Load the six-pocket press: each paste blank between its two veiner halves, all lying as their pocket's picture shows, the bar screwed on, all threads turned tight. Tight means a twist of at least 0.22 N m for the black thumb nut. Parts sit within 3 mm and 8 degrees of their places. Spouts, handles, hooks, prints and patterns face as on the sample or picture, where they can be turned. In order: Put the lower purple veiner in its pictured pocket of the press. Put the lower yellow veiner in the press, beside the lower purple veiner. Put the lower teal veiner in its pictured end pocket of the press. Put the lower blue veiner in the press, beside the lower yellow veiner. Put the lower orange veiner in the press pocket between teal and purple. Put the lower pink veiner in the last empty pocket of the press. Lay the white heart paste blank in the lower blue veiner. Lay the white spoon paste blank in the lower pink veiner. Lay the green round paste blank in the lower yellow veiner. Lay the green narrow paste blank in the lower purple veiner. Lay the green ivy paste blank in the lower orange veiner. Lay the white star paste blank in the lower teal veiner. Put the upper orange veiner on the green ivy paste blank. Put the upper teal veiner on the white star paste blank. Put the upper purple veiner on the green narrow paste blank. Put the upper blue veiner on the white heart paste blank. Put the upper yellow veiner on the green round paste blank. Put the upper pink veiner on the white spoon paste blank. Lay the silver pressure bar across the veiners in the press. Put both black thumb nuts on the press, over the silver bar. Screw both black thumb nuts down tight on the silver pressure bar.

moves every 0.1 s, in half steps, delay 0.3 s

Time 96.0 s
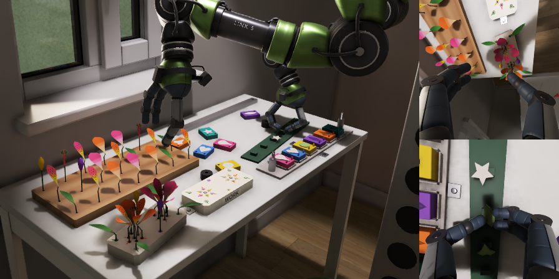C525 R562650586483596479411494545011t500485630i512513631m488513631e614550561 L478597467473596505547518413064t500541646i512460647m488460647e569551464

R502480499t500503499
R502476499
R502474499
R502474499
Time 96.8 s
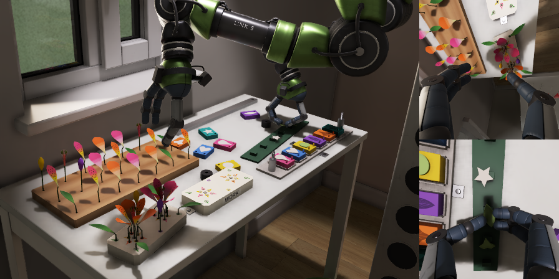C525 R562645586483596479411494545010t500487629i512514630m488514630e616550559 L478597467473596505547518413064t500541646i512460647m488460647e569551464

Rt500502499i500498500
Rm500499500
Rt500503501i500497501m500497501
Ri500496501
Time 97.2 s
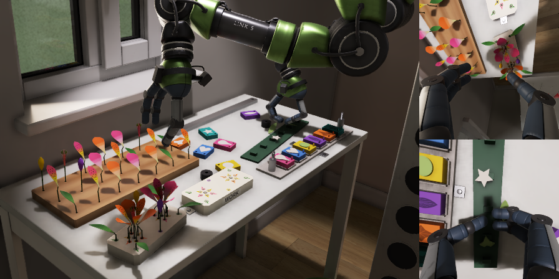C525 R562644586483596479411494545006t500489628i512512629m488512629e617551558 L478597468473596505547518413064t500541646i512460647m488460647e569551464

Rt500503502i500496501m500496501
Rt500503501i500496501m500496501
R502492499t500490500i500508500m500507500
R502476499t500487500i500511500m500511500
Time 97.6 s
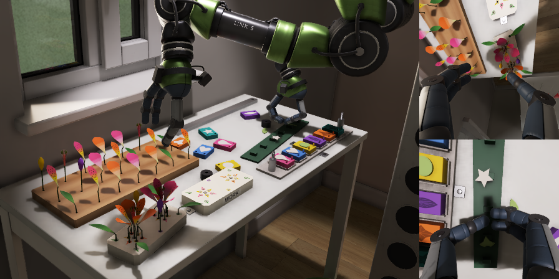C525 R562644586483596479411494545000t500492629i512509630m488510630e617551558 L478597468473596505547518413064t500541646i512460647m488460647e569551464

R498464501503498501500t500488500
R491460504510494502500i500506500
R480468509517490499500
R463478516523482493500
